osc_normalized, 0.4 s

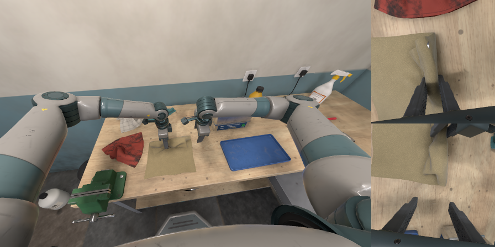R 540 -140 1019, 26 0 -97, 97 0 26, 74. L 555 48 927, -7 0 -100, 100 1 -7, 25. Base. Head -8 48. Camera 133 -12 1579, 66 -9 -75, -14 -99 0

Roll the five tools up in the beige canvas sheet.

[0.114, 0.010, 0.002, -0.004, 0.379, 0.000, -0.15, -0.034, 0.000, 0.005, 0.004, -0.312, -0.002, 0.70, 0.000, 0.000, 0.000, 0.000, 0.000]
